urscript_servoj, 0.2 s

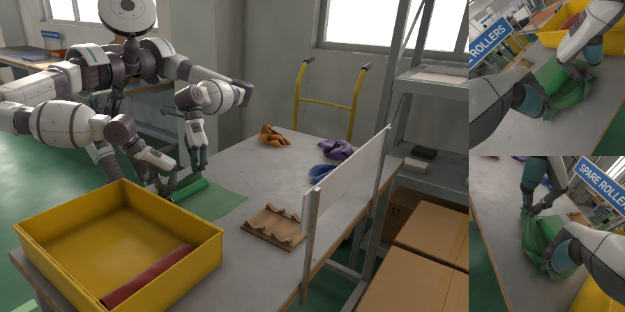R joints 112 72 -88 110 83 -48 4, 712 -332 874, -1 0 -100, 82 57 -1, 0, tips 22 48 155, 30 66 155, 5 59 154. L joints 107 15 -77 100 48 -80 56, 726 -191 913, -2 0 -100, -90 43 2, 0, tips 20 -49 154, 29 -60 154, 6 -62 154. Torso joints 370. Base. Camera 1516 -961 1465, -56 71 -42, 78 62 1
servoj([1.9606, 1.2571, -1.5337, 1.9151, 1.4423, -0.8443, 0.0762]) # right
rq_move(255) # right
set_thumb([0.022, 0.048, 0.155]) # right
set_index([0.030, 0.066, 0.155]) # right
set_middle([0.005, 0.059, 0.154]) # right
servoj([1.8621, 0.2657, -1.3367, 1.7480, 0.8353, -1.4049, 0.9747]) # left
rq_move(255) # left
set_thumb([0.020, -0.049, 0.154]) # left
set_index([0.029, -0.060, 0.154]) # left
set_middle([0.006, -0.062, 0.154]) # left
set_torso([0.370])
set_base([0.000, 0.000, 0.0000])

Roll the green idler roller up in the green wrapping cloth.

servoj([1.9740, 1.2509, -1.5209, 1.9082, 1.4614, -0.8785, 0.0925]) # right
rq_move(254) # right
set_thumb([0.025, 0.083, 0.140]) # right
set_index([0.029, 0.045, 0.145]) # right
set_middle([0.007, 0.051, 0.149]) # right
servoj([1.8699, 0.2534, -1.3236, 1.7051, 0.8763, -1.4086, 0.9434]) # left
set_thumb([0.025, -0.082, 0.140]) # left
set_index([0.029, -0.041, 0.145]) # left
set_middle([0.007, -0.052, 0.149]) # left
set_base([0.000, 0.000, -0.0003])
